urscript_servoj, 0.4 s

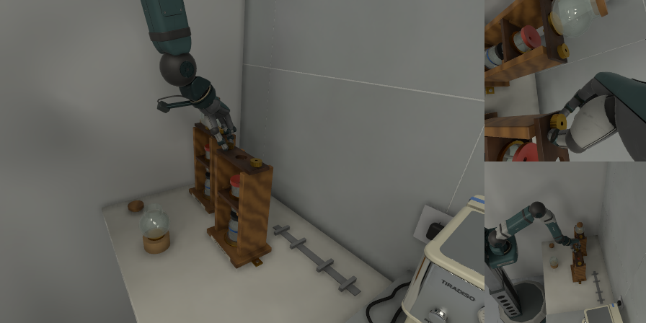R joints 2 52 116 -31 -35, 594 -28 291, 17 -36 -92, 90 43 0, 11, tips 16 28 124, 15 65 125, 6 44 71. Torso joints 902. Base. Camera 153 -530 540, 64 65 -41, 72 -69 4
servoj([0.0389, 0.9044, 2.0219, -0.5328, -0.6185])
rq_move(225)
set_thumb([0.016, 0.028, 0.124])
set_index([0.015, 0.065, 0.125])
set_middle([0.006, 0.044, 0.071])
set_torso([0.902])
set_base([0.000, 0.000, 0.0000])

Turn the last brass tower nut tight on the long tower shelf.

servoj([0.0578, 0.8928, 1.9855, -0.4211, -0.3816])
rq_move(255)
set_thumb([0.017, 0.043, 0.120])
set_index([0.017, 0.049, 0.120])
set_middle([0.007, 0.044, 0.067])
set_base([0.000, 0.000, -0.0001])
